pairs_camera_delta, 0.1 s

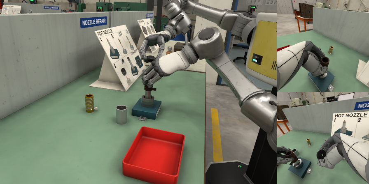R 54 -145 887, -16 94 -30, -98 -11 16, 31, tips 15 26 134, 26 73 135, 7 74 135, -11 68 131. L 41 -49 743, -47 48 74, 75 -22 63, 25, tips 15 -28 134, 25 -70 135, 6 -69 136, -11 -63 131. Camera 374, 4 -92 -38

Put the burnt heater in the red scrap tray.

R: position x=+0 y=+0 z=+0 grip=-14 thumb thumb_x=+3 thumb_y=+24 thumb_z=-7 index index_x=-2 index_y=-15 index_z=-5 middle middle_x=+0 middle_y=-7 middle_z=-2 ring ring_x=+0 ring_y=+1 ring_z=+0 | L: position x=+1 y=-31 z=-13 rotation rx=+0.0 ry=+0.5 rz=+0.1 grip=-15 thumb thumb_x=+2 thumb_y=-19 thumb_z=-5 index index_x=-1 index_y=+10 index_z=-3 middle middle_x=+0 middle_y=+8 middle_z=-3 ring ring_x=+0 ring_y=-1 ring_z=+0
